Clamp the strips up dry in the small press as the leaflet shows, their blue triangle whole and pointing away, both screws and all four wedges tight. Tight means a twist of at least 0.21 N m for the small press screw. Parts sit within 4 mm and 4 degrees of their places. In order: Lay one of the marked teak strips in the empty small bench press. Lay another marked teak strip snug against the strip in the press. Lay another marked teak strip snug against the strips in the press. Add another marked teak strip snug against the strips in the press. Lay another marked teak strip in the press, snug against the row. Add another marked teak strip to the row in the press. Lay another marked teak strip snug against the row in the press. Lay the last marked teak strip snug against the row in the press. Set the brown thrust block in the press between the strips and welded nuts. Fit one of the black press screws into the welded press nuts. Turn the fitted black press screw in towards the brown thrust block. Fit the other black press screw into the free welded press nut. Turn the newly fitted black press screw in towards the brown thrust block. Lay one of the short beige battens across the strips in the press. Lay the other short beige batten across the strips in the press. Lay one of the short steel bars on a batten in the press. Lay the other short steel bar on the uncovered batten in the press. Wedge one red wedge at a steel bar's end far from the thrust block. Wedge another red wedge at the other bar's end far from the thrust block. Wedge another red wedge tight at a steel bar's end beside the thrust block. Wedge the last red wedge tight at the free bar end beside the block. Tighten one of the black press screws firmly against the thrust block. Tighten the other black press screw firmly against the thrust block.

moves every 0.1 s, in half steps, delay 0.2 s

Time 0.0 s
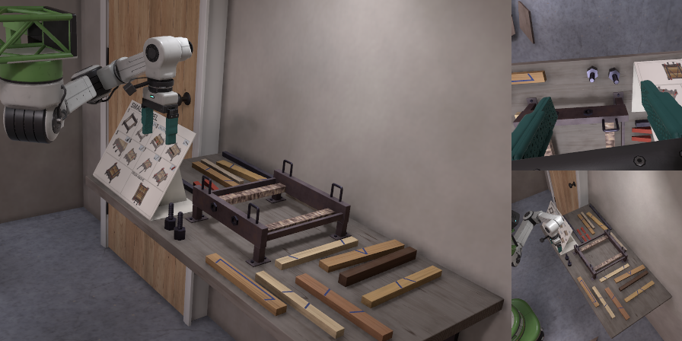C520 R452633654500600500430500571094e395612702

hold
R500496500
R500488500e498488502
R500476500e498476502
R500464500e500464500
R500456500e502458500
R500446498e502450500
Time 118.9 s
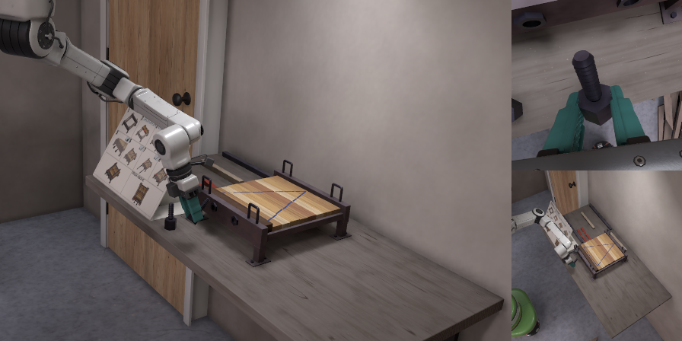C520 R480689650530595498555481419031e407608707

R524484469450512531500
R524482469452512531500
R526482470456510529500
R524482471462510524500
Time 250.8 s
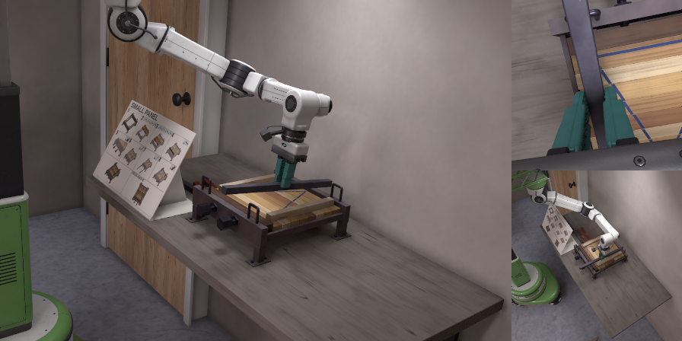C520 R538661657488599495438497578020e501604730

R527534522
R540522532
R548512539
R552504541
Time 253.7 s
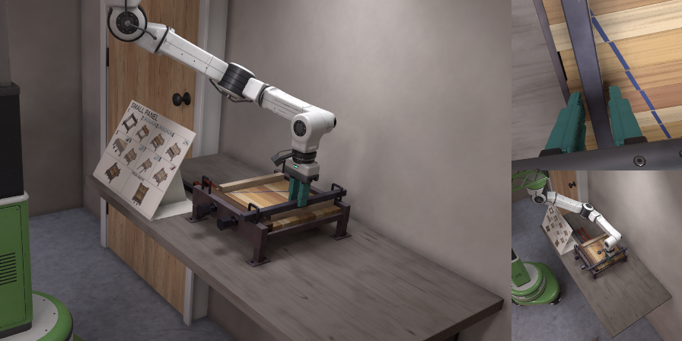C520 R552679668498600502438497578029e500606729

R498454502
R494448508
R483458519500500500503e502484536
R462470540e490496564
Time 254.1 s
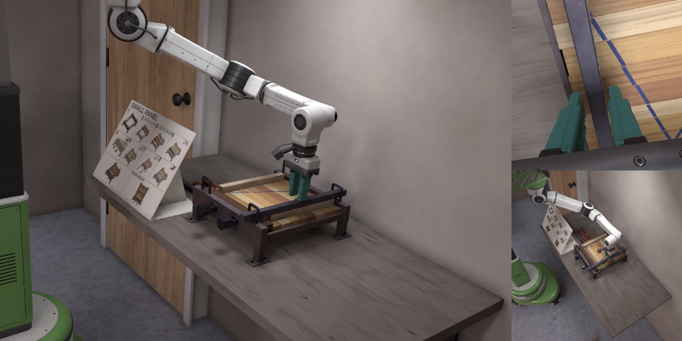C520 R551673668498600502438497578029e501605730

R440480560500502500500e477512585
R425492574500514502500e464518600
R417500581500528502500e454518603
R415504585500538502500e446516605
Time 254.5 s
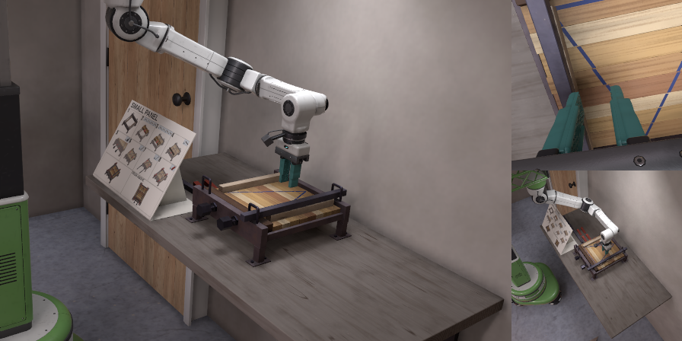C520 R542667678499600502439498579032e499604743

R415508587500544502500e440512601
R415510587500548502500e436506598
R415512585498550502500e432498594
R415512585498552502500e428492592
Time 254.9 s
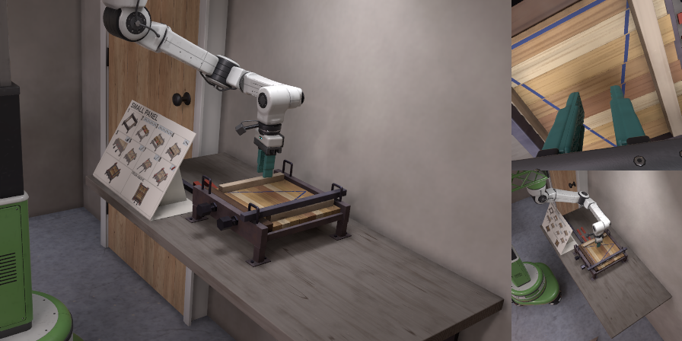C520 R523669697499600502467498594032e484608769

R415514585500552502500e423486587
R415514587500552502500e419480583
R417514585500554502500e415470583
R417514585500554500500e411464577
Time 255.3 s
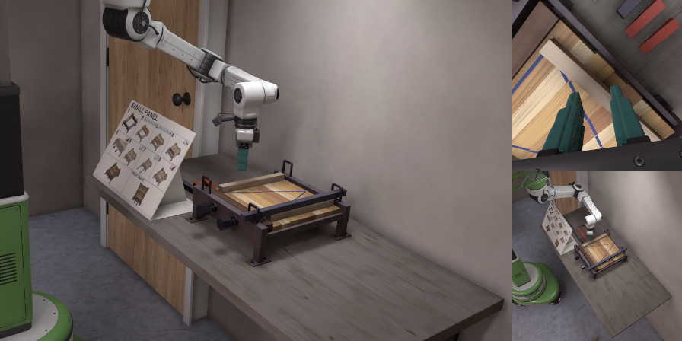C520 R505671715499600501503499600032e468605788

R415514585500552500500e408456571
R415514585500550502500e406450564
R417514585500550502500e402444558
R417514583498548500500e401436550
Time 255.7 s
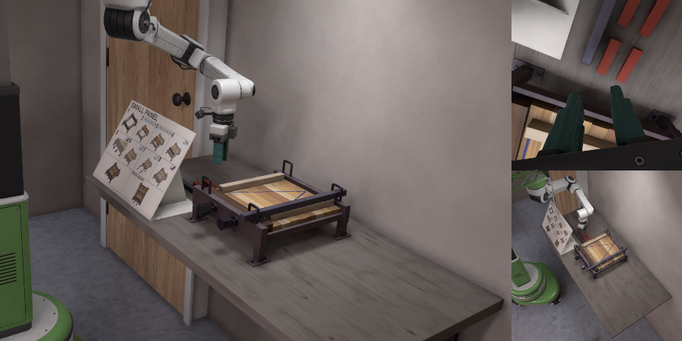C520 R487674733500600501540499592032e449596803

R417512583498546500500
R419510581500542502500
R425508576500538502500e403448520
R440506558500528500500e403474510
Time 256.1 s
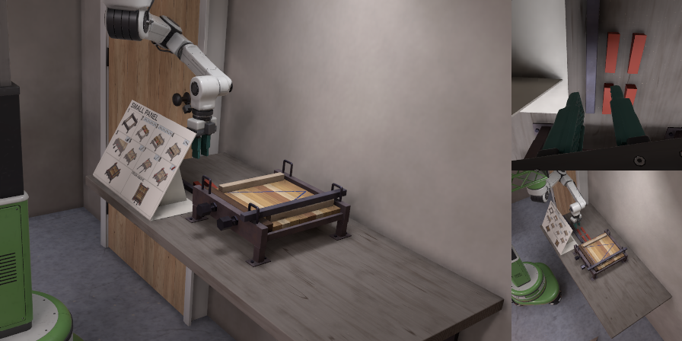C520 R470677750500600500568500573032e428583812

R459504542500518500500e420496501
R479502521500510500500e452502499
hold
hold
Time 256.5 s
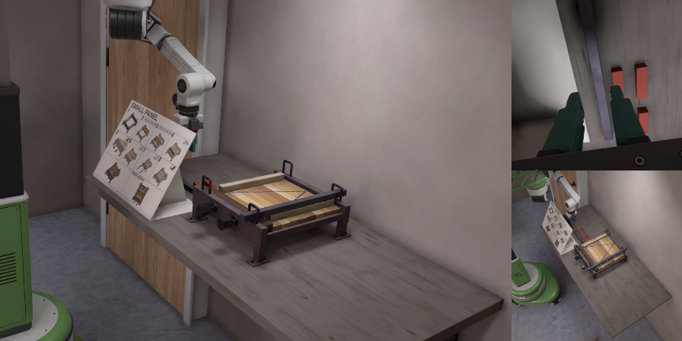C520 R461678759500600500578500563032e414579813

hold
R498522504
R494548508
R491574511
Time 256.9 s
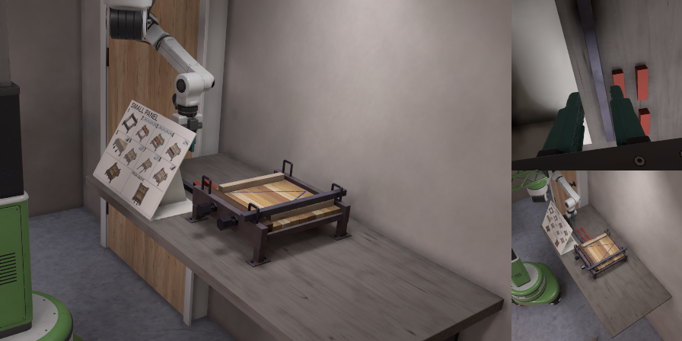C520 R460680760500600500579500562032e411581813

R489586513
R489584513
R491570509
R496556504
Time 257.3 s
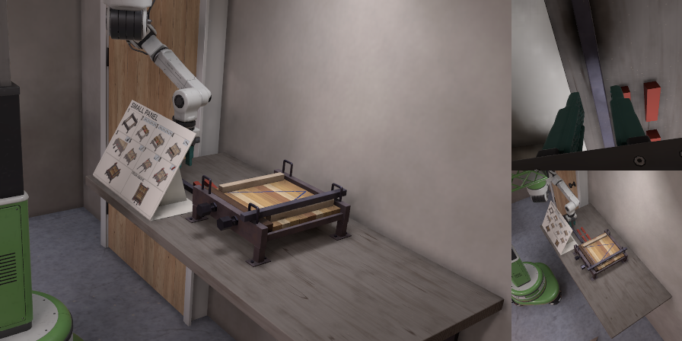C520 R458696763500600500578500562032e410591811

R498546502
R498540500
R500534500
R500520500
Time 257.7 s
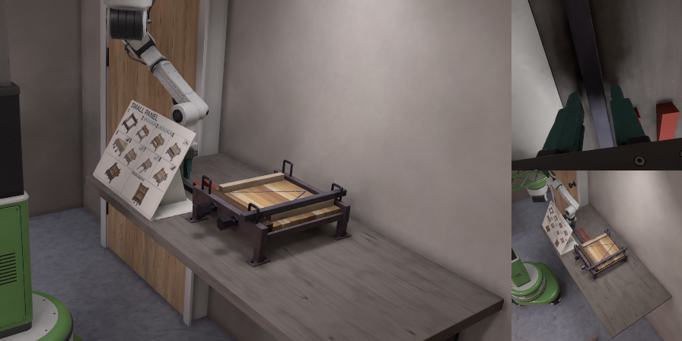C520 R458707763500600500578500562032e410597809

hold
R500500500
R500500500500500500468
hold
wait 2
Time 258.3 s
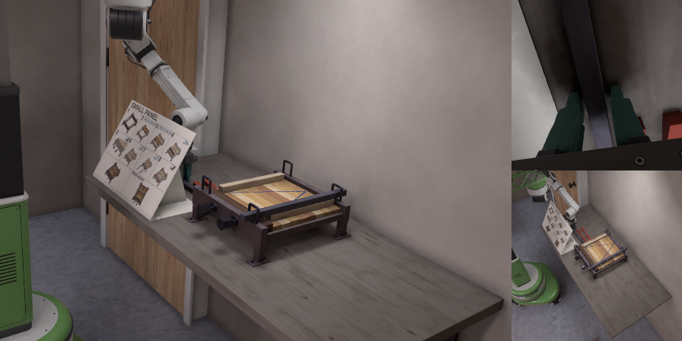C520 R458710763500600500579500562032e411599808

hold
R500498500
R500494500
R500476500
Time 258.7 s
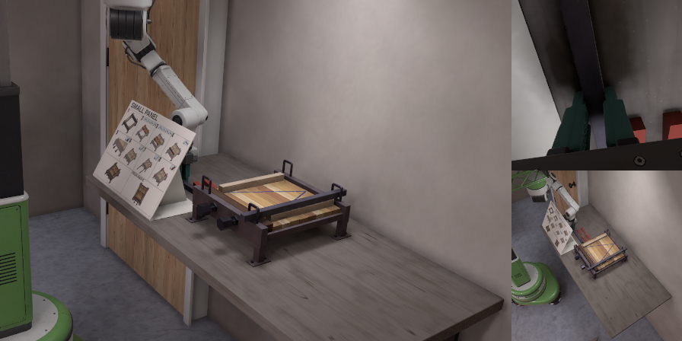C520 R458710763500600500579500562020e411599808

R500452500
R500428500
R500414500
R500424498
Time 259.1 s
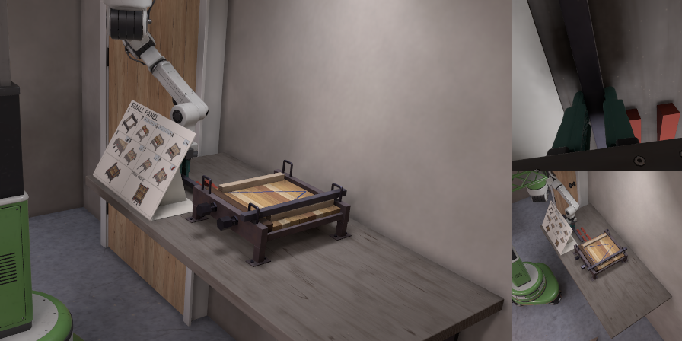C520 R458701763500600500578500562020e410594810

R500444498
R500470500
hold
hold
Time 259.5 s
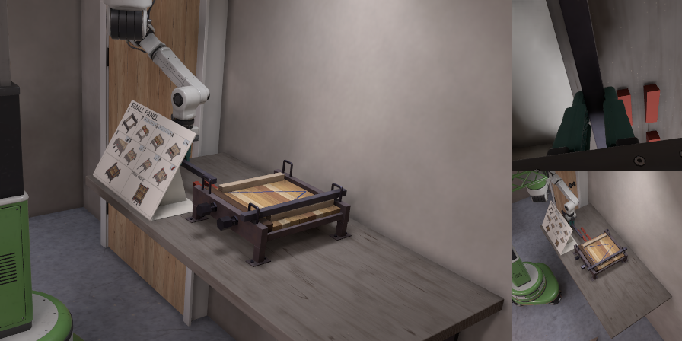C520 R458690763500600500579500562020e409586812

hold
R511480483
R526462466
R541442444
R552432433
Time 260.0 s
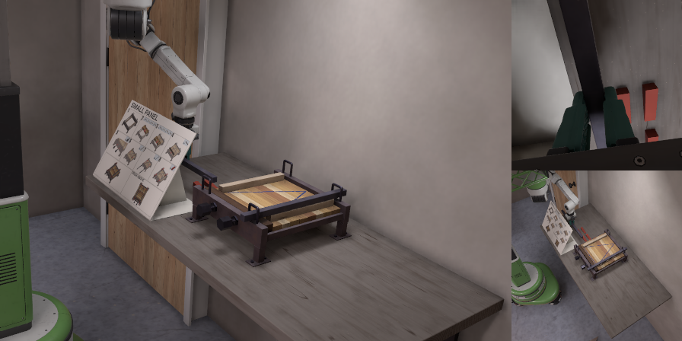C520 R459687761500600500578500562020e411586812

R559424423
R561422420e607504486
R561420418e613502481
R561422418e616500473
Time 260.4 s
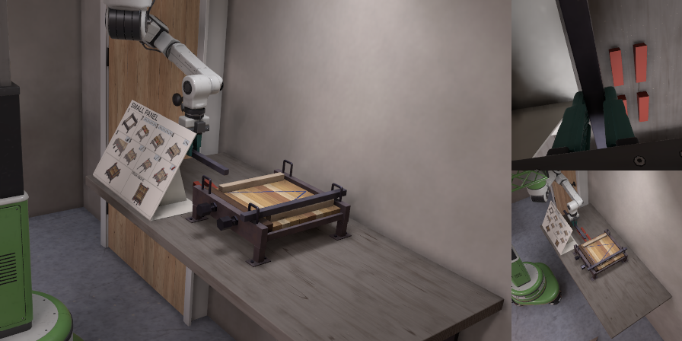C520 R469675749500600500578500562020e424587812

R563424418e618498463
R563426418e619490455
R563428416
R563430416500498500500
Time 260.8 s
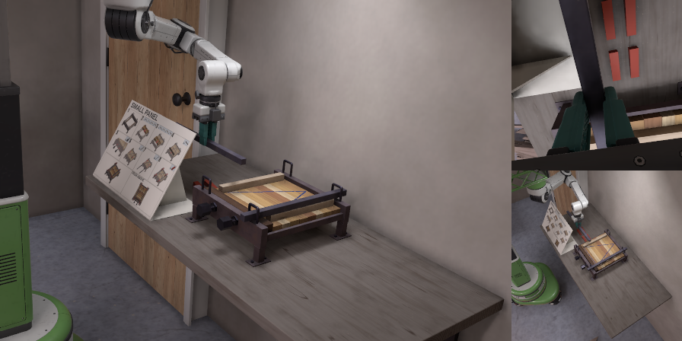C520 R483658730500600500578500562020e455586804

R563434416500484500500
R561442418498468500500e590490433
R550456429496454502500e570494438
R540470442498444504500e551500453
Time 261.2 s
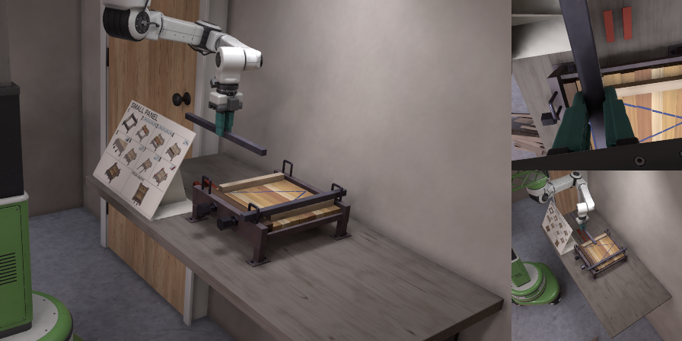C520 R496644712499600500573501568020e477584790

R531482456498438504500e534508462
R524492465498436504500e524512469
R518500473498438506500e515516477
R513508479500438506500e509520485
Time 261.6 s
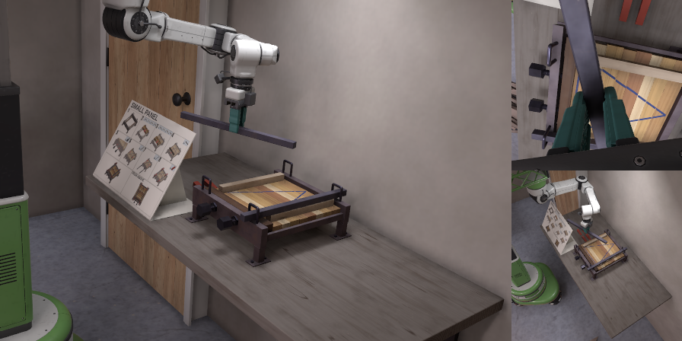C520 R505638701497600498539503592020e485585781

R509516485500438506500e503524486
R505526490500438506500e496528492
R498536498502438508500e488534501
R492548506502440508500e480542505
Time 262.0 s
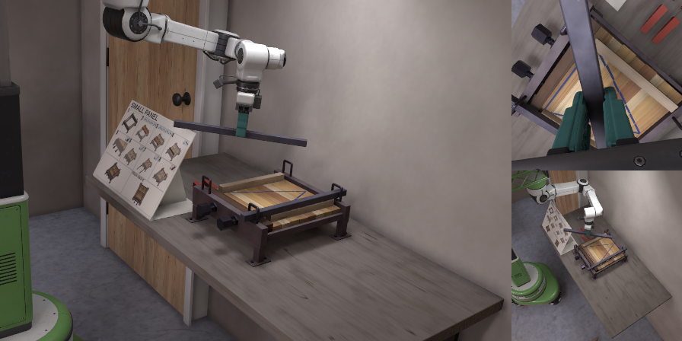C520 R507641697494600495493504600020e486590778

R485564515502442508500e465552514
R481576523502448506500e455556519
R479568523502462506500e457546519
R483550519500476504500e467532514
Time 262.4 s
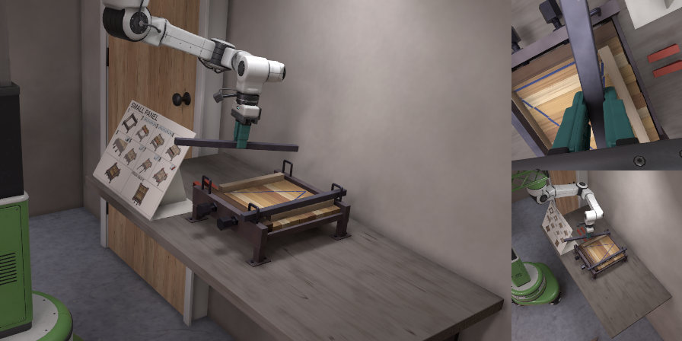C520 R506651698491599493456502590020e482598779

R489526511500488502500e481516509
hold
hold
hold
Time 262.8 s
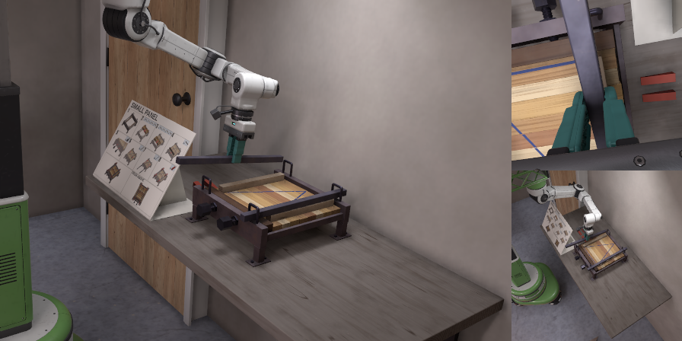C520 R502663702489599492438500578020e475605782

hold
R500516500
R502536502
R513542511
R527534522
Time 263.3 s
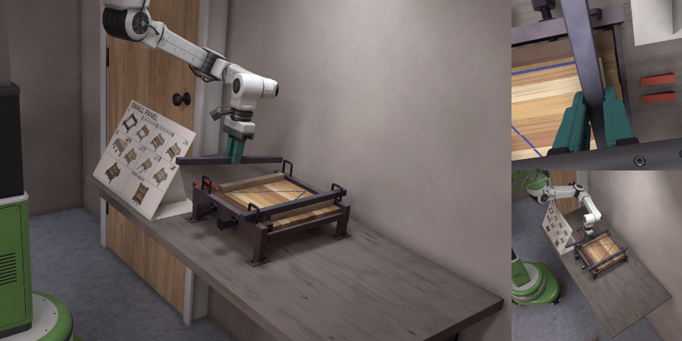C520 R502666702490599492438500579020e474607782

R540522532
R546512537e500488508
R552506541e504484506
R552504541e504486504
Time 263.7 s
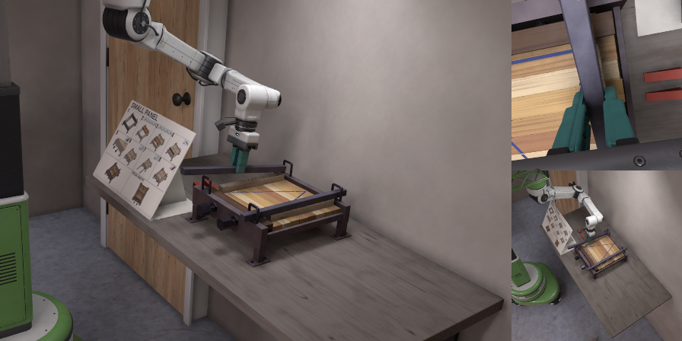C520 R507672706489599492438500579020e472609782

R552504541e504490502
R550504541e506490500
R546506537e506492500
R538504530502498498500
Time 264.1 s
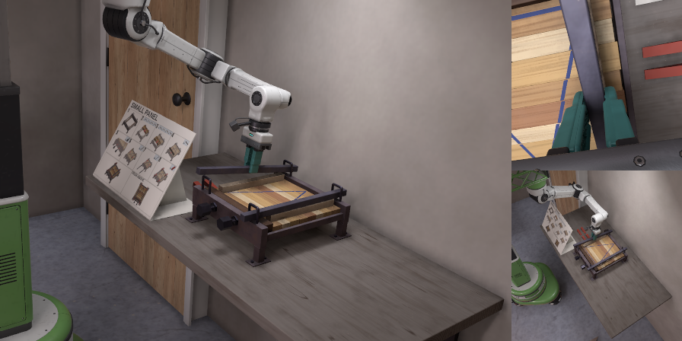C520 R519674716489599492438500579020e473606783

R523508517506498492500
R508512506509500489500
R498514498511502487500
R496512496511500487500
